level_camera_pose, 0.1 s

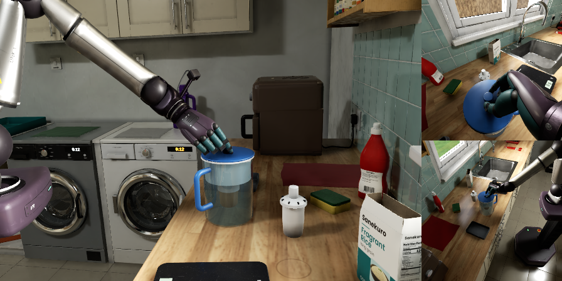R 28 244 900, 58 77 26, 42 0 -91, 13, tips 15 26 125, 15 64 126, 6 43 74, -10 40 66, -21 39 60. Base. Camera 438, -1 24 97, 100 4 0
R507561475558577526542500409013t500500500i500500500m500500500r500500500l500500500 B500500500

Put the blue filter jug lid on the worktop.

R507561475558577526542500409000t501516495i502484494m500500497r500500497l500500497
